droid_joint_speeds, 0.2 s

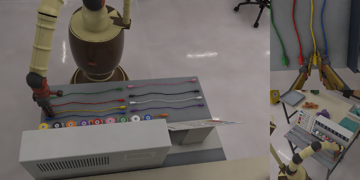R joints 12 28 29 82 1 41 63, 642 -126 742, 0 1 -100, 97 24 0, 14. Torso joints 89. Base. Camera 1243 291 1904, -57 1 -82, -10 99 8

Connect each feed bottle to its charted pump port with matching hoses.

[0.17, -0.26, -0.02, 0.14, 0.55, 0.05, -0.31, 1.00, 0.000, 0.000, 0.000, 0.00]
